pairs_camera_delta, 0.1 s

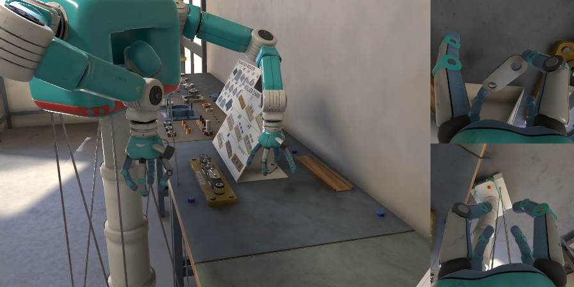R -154 96 903, 0 94 34, -100 -2 4, 44, tips 0 -29 123, 29 0 123, 0 29 123, -29 0 123. L 176 74 1261, 1 94 35, -47 31 -83, 76, tips 0 46 123, 78 0 121, 0 -44 123, -75 0 122. Base. Camera 597, -1 -94 -34

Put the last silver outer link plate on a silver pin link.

R: thumb thumb_x=+0 thumb_y=+0 thumb_z=+0 index index_x=-1 index_y=+0 index_z=+0 middle middle_x=+0 middle_y=+0 middle_z=+0 ring ring_x=+0 ring_y=+0 ring_z=+0 | L: position x=-51 y=+1 z=-9 rotation rx=-0.1 ry=-9.0 rz=-3.0 grip=-14 thumb thumb_x=+0 thumb_y=-26 thumb_z=-6 index index_x=+0 index_y=+0 index_z=+0 middle middle_x=+0 middle_y=+36 middle_z=-11 ring ring_x=-1 ring_y=+0 ring_z=-1 | base forward=+0 left=+0 turn_left=+0.0
